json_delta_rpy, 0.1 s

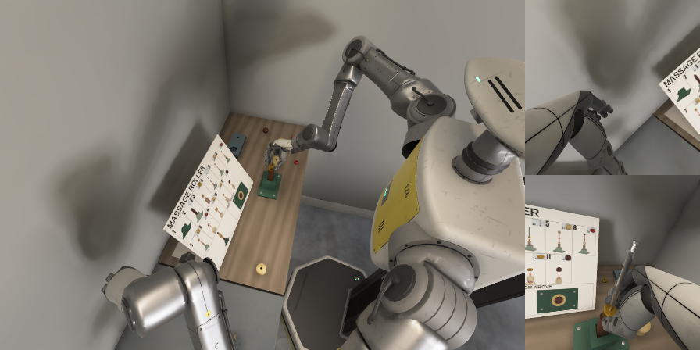R 510 -222 151, 14 33 -93, 92 -40 0, 21, tips 15 30 134, 26 67 136, 6 67 135, -11 47 60. L 582 398 340, 0 0 -100, -100 0 0, 104, tips 9 10 133, 25 -112 135, 7 -113 135, -11 -113 131. Base. Camera 304 431 982, 21 -56 -80, -92 -40 4

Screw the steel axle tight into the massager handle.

{"right": {"position": {"x": 0.9, "y": 0.3, "z": 0.2}, "rotation": {"roll": 0.0, "pitch": 0.0, "yaw": 8.3}, "index": {"index_x": 0.0, "index_y": 0.9, "index_z": -0.2}}}
